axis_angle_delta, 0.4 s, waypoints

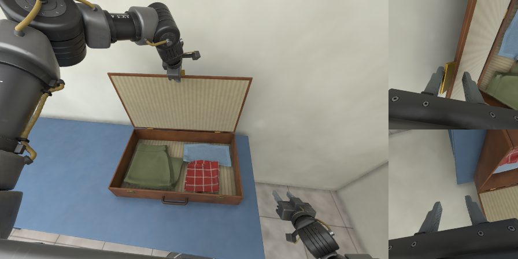R 397 -340 207, 82 2 -57, -2 100 0, 48. L 767 133 522, 61 1 -79, -79 -1 -61, 39. Base. Head 5 48. Camera 128 6 879, 67 6 -74, 9 -100 0

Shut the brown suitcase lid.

right position: 0.0 0.0 0.0
left position: -1.0 0.0 0.0; rotation: -0.03 1.00 0.00 0.5; gripper: 3.9
